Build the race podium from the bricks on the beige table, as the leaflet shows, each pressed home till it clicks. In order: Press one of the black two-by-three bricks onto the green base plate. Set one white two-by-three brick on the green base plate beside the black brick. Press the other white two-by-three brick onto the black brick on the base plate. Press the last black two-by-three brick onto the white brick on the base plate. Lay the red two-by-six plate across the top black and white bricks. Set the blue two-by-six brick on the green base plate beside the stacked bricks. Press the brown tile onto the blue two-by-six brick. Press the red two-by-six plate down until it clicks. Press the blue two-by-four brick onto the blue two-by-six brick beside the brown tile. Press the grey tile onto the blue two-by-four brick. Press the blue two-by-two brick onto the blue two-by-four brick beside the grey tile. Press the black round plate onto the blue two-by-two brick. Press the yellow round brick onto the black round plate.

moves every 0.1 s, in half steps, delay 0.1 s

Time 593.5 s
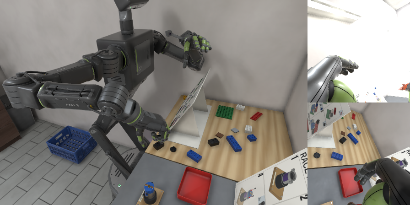C532 R491605357500600500592500540043t515518624i524576625m506576625r490540566l478539559e399560365 L531558421482554418465575556096t515512623i521394624m504394625r488393622l472396602e558601525

L486496493 B474464509
B469456510
B466451511
B464449512
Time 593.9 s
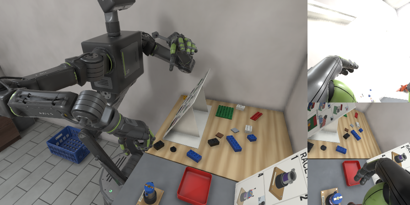C532 R476605347500600500591500542043t515518624i524576625m506576625r490540566l478539559e386559355 L514558412484554417464575556096t515512623i521394624m504394625r488393622l472396602e542601518

B464448513
B465450513
B468453511
B472460509
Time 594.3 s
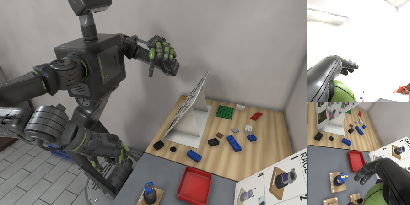C532 R459605333500600500589500546043t515518624i524576625m506576625r490540566l478539559e369560338 L494558400488554417462575554096t515512623i521394624m504394625r488393622l472396602e517601507

B477468508
B484477506
B491487503
hold
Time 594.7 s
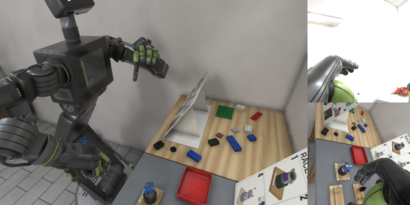C532 R448605325501600500588499548043t515518624i524576625m506576625r490540566l478539559e357560327 L482558393490554417461575553096t515512623i521394624m504394625r488393622l472396602e502601500

hold
hold
hold
hold
